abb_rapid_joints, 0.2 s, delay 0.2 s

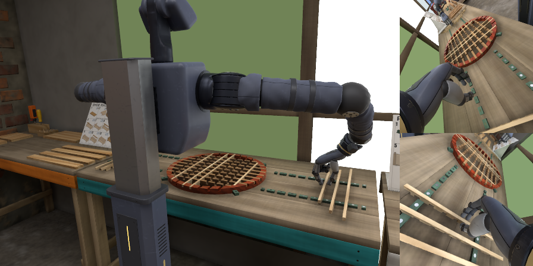R joints 78 73 -110 73 137 -67 -111, 429 -461 808, 0 0 -100, 0 100 0, 13, tips 15 32 124, 24 60 125, 6 61 125, -10 40 66, -21 39 60. L joints 78 77 -90 87 126 -74 -89, 450 400 914, 0 0 -100, 0 100 0, 24, tips 14 -27 124, 24 -66 126, 6 -66 125, -9 -40 66, -22 -39 59. Torso joints 691. Base. Camera -693 -573 1269, 83 50 -23, 50 -86 -4
T_ROB_R: MoveAbsJ [78.0,73.4,-109.9,72.6,137.4,-67.1,-111.4], vmax, fine, tool0;
T_ROB_R: g_MoveTo 13.2;
T_ROB_R: Set_thumb [14.9,32.3,124.0];
T_ROB_R: Set_index [23.8,60.0,125.3];
T_ROB_R: Set_middle [6.2,61.0,125.0];
T_ROB_R: Set_ring [-10.2,40.2,66.2];
T_ROB_R: Set_little [-21.3,39.3,59.6];
T_ROB_L: MoveAbsJ [78.0,76.8,-89.7,87.3,125.8,-74.3,-88.6], vmax, fine, tool0;
T_ROB_L: g_MoveTo 23.9;
T_ROB_L: Set_thumb [14.5,-27.4,124.4];
T_ROB_L: Set_index [23.7,-66.3,125.5];
T_ROB_L: Set_middle [6.0,-66.4,125.4];
T_ROB_L: Set_ring [-9.5,-40.5,66.4];
T_ROB_L: Set_little [-21.6,-39.3,59.3];
Set_torso [690.5];
Set_base [0.0,0.0,0.0];

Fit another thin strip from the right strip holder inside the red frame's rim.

T_ROB_R: MoveAbsJ [77.7,73.3,-109.8,72.4,137.5,-67.0,-111.6], vmax, fine, tool0;
T_ROB_R: g_MoveTo 1.5;
T_ROB_R: Set_thumb [15.0,38.0,124.1];
T_ROB_R: Set_index [23.7,52.0,125.5];
T_ROB_R: Set_middle [6.2,54.3,125.0];
T_ROB_R: Set_ring [-10.3,40.2,66.2];
T_ROB_R: Set_little [-20.9,39.4,59.6];
T_ROB_L: g_MoveTo 24.1;
T_ROB_L: Set_thumb [14.6,-27.2,124.5];
T_ROB_L: Set_index [23.6,-67.1,125.6];
T_ROB_L: Set_middle [6.0,-66.4,125.3];
T_ROB_L: Set_ring [-9.4,-40.5,66.5];
T_ROB_L: Set_little [-21.5,-39.4,59.4];
